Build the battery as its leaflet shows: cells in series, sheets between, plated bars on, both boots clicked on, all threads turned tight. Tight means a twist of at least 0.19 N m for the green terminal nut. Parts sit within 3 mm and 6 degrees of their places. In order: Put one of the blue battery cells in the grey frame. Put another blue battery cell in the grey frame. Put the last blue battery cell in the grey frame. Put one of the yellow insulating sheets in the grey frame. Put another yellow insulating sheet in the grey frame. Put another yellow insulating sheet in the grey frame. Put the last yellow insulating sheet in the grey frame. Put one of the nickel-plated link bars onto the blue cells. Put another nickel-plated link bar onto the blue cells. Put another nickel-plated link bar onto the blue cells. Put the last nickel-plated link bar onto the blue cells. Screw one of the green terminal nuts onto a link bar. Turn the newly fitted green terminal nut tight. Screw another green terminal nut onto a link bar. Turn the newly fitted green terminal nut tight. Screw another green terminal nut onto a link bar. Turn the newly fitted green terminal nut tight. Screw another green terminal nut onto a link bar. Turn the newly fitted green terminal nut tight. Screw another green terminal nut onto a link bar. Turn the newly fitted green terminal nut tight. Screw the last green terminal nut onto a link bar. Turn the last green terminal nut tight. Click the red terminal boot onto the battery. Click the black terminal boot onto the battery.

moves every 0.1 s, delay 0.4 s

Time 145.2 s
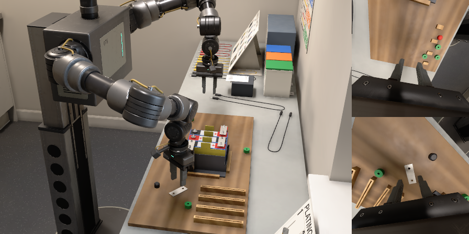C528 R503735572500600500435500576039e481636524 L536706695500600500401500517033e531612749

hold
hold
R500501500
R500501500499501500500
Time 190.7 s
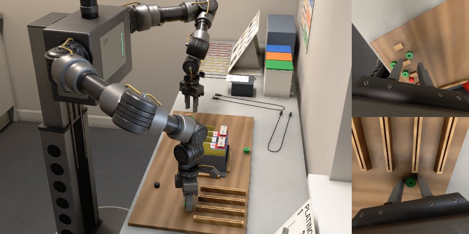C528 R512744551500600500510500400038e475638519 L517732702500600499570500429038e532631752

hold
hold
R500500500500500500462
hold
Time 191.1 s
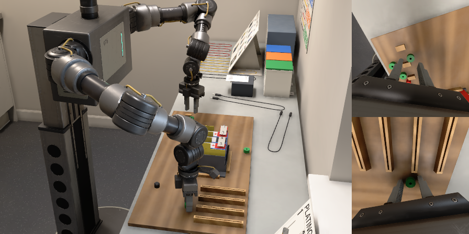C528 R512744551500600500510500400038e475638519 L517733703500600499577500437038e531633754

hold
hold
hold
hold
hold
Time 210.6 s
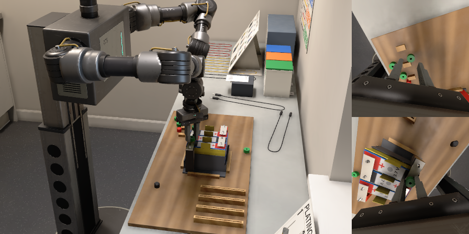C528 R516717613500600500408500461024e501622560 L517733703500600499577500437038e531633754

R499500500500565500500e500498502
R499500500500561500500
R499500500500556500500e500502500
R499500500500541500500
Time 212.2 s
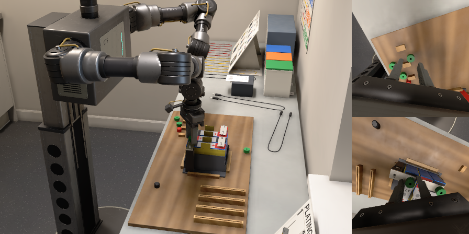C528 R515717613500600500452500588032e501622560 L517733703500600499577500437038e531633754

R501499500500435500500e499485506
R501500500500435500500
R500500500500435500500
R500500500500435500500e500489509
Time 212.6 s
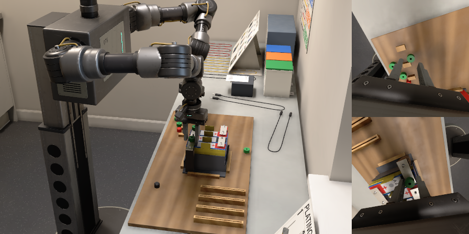C528 R515717613500600500402500521032e501617562 L517733703500600499577500437038e531633754

R500499500500435500500
R500499500500435500500
R500500501500435500500e499488509
R500500501500435500500
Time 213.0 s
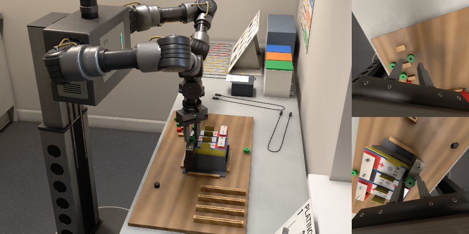C528 R516717613500600500421500439032e501613565 L517733703500600499577500437038e531633754

R500500500500435500500
R500499500500435500500
R499500500500435500500e500498503
R499500500500435500500
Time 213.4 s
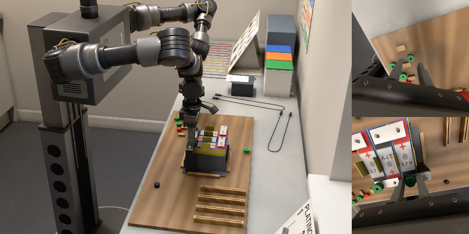C528 R516717613500600500495500400032e501608568 L517733703500600499577500437038e531633754

R499500500500435500500e500502498
R500500500500435500500
R499500500500436500500e500501499
R500499500500436500500e500501499
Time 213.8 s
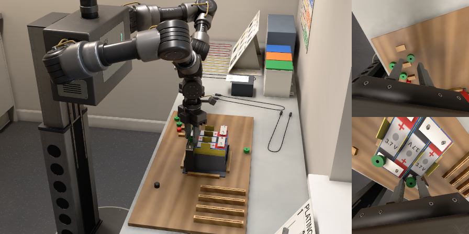C528 R516717614500600500573500432032e500605571 L517733703500600499577500437038e531633754

R499499500500434500500
R500500499500436500500
R500500499499441500500
R500500500500453500481
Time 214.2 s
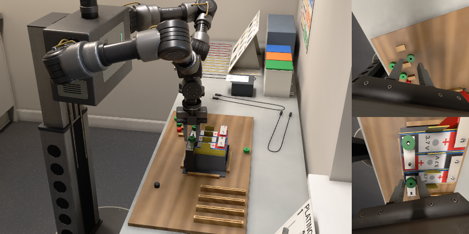C528 R516717614500600500599500511032e500605571 L517733703500600499577500437038e531633754

R499500500500486500500
R500500500500522500500
R500500500500549500500e501507495
R500500500500560500500
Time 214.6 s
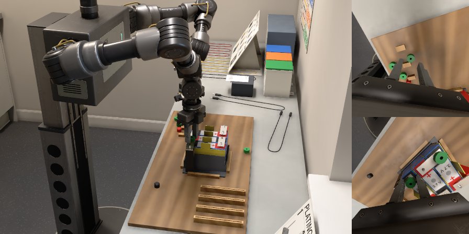C528 R515717613501600500558500581032e500603572 L517733703500600499577500437038e531633754

R500500500500564500500
R500500500500565500500
R500500500500564500500e501510490
R499500499501564500500
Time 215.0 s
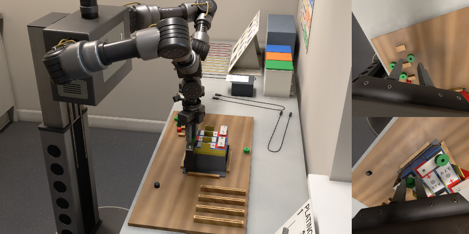C528 R515717614501600500567500574023e500604572 L517733703500600499577500437038e531633754

R499500499500566500500
R499500500500566500500e501512493
R499500500500565500500
R499500499500565500500
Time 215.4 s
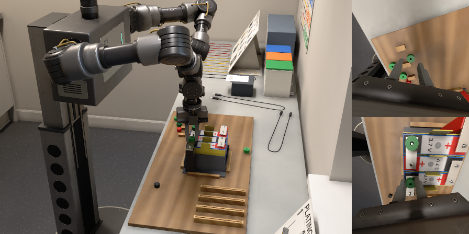C528 R516717614500600500600500498023e501608568 L517733703500600499577500437038e531633754

R499500499500565500500e500510492
R498500500500565500500
R498500500500564499500
R498500500500565499500
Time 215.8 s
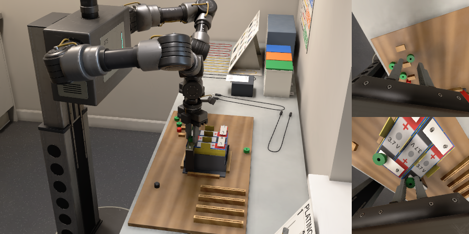C528 R516717614500600500563500422023e501613565 L517733703500600499577500437038e531633754

R498500500500564500500e500511495
R498500501501565500500
R498500501501565500500
R498500501501566500500e500507498
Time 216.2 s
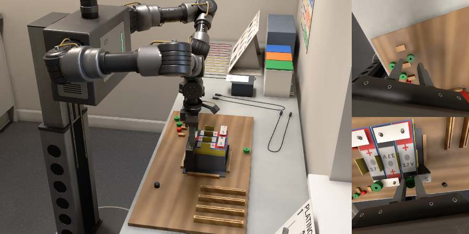C528 R516717613500600500481500402023e501617562 L517733703500600499577500437038e531633754

R498500502500565500500e500497500
R498500502500565499500
R499500502500565499500e500500500
R499500502501564499500e500498501
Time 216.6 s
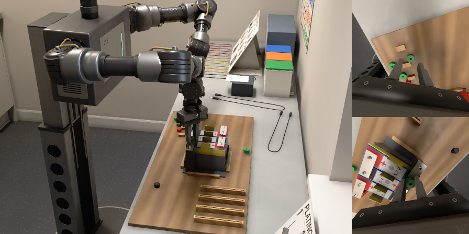C528 R516717613500600500414500450023e501622560 L517733703500600499577500437038e531633754

R499500501501564499500
R500500501500563500500
R500500501500559500500e500509498
R500500501500550500500
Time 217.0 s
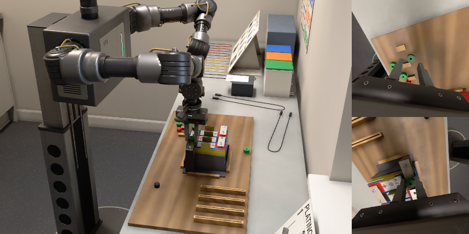C528 R516717613500600499406500534023e501622560 L517733703500600499577500437038e531633754

R500500500500532500500
R500500500500514500500
hold
hold
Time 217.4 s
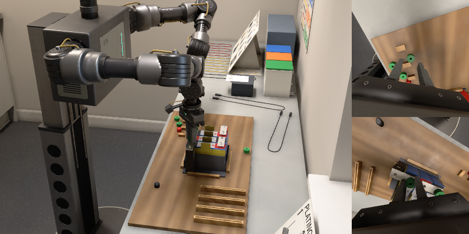C528 R515717613500600500462500592023e501624560 L517733703500600499577500437038e531633754

R501500500500482500510
R502500500500463500509e500491502
R502500500500447500500
R501500500500440500500
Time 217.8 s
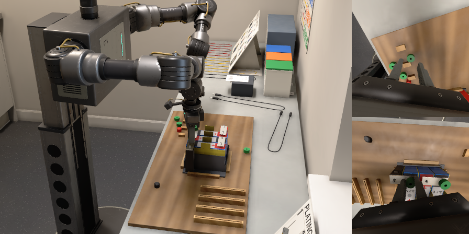C528 R515717613500600500489500599023e501625559 L517733703500600499577500437038e531633754

R500499500500437500500
R500500499500436500500e500487504
R500500500500437500500
R501500500500436500500
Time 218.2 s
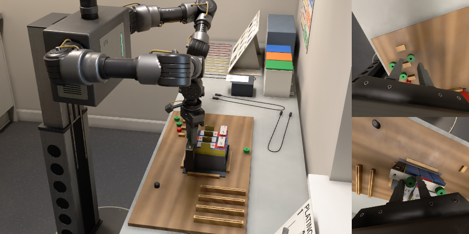C528 R516717613500600500451500587032e501623560 L517733703500600499577500437038e531633754

R500500500500436500500
R501499500500436500500e500486507
R500500500500436500500
R500499500500436500500
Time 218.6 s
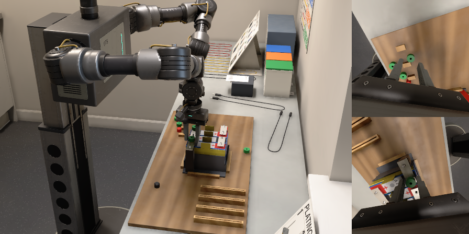C528 R516717613500600500403500522032e501619562 L517733703500600499577500437038e531633754

R500500500500436500500
R500500500500436500500e499486507
R500500500500436500500
R500499500500437500500
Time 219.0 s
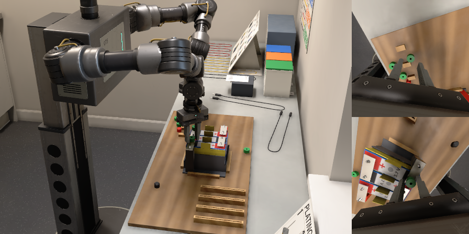C528 R516717613500600500419500441032e501614564 L517733703500600499577500437038e531633754

R500499501500436500500
R500500500500437500500e499487509
R499500500500436500500
R499500500500436500500e499495501
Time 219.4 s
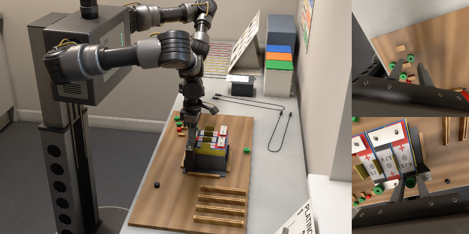C528 R516717613500600500492500400032e501610567 L517733703500600499577500437038e531633754

R499500501500436500500
R500500500500437500500e500503496
R500500499500441500500
R499500500500453501481
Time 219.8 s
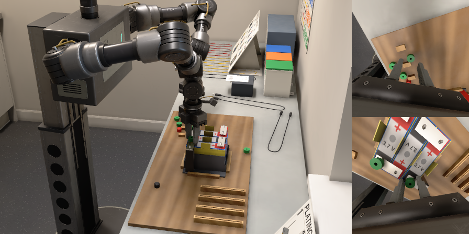C528 R516717613500600499569499428032e500605571 L517733703500600499577500437038e531633754

R499500500500486501500
R500499500500521500500
R501499500500547500500
R501499500500558500500
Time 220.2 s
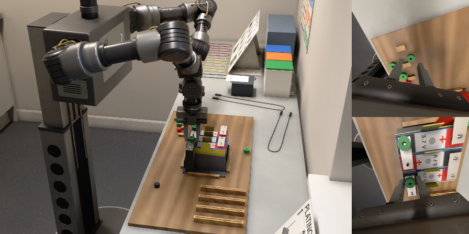C528 R516717614501600500600499502032e500606570 L517733703500600499577500437038e531633754

R501499500500562499500
R501499500500563499500
R501499500500562499500e500509491
R501499500500561499500
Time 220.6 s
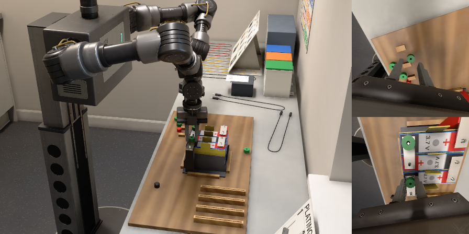C528 R516717614500600500600500492023e501607570 L517733703500600499577500437038e531633754

R500499500500562499500
R500499500500562499500
R500499500500562500500e500508494
R500499500500562500500
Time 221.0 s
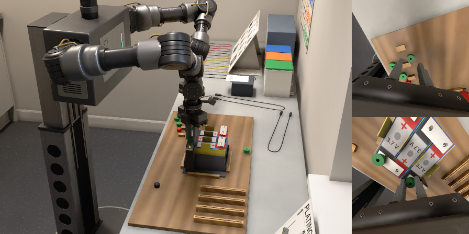C528 R516717614500600500561500421023e501612566 L517733703500600499577500437038e531633754

R500499500500563500500
R500499500500561500500
R500500500500554500500
R500500500500546500500
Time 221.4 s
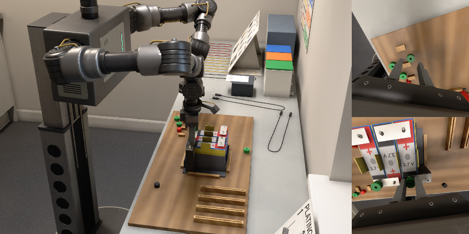C528 R516717613500600500484500401023e501616563 L517733703500600499577500437038e531633754

R500500500500537500500e500503499
R500500500500530500500
R500500500500526500500
R500500500500523500500
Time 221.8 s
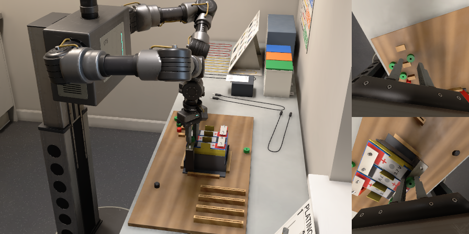C528 R516717613500600500418500442023e501621561 L517733703500600499577500437038e531633754

R500500500500520500500
R500500500500518500500
R500500500500516500500
R500500500500514500500e500495501
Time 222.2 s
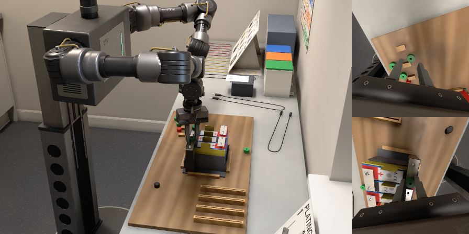C528 R516717613500600500402500481023e501622560 L517733703500600499577500437038e531633754

R500500500500510500500
hold
hold
hold
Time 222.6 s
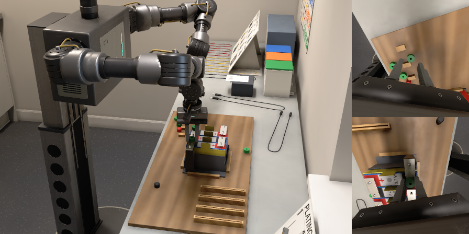C528 R516717613500600500400500502023e501623560 L517733703500600499577500437038e531633754

R500500500500502500510
R500500500500502500509
hold
hold
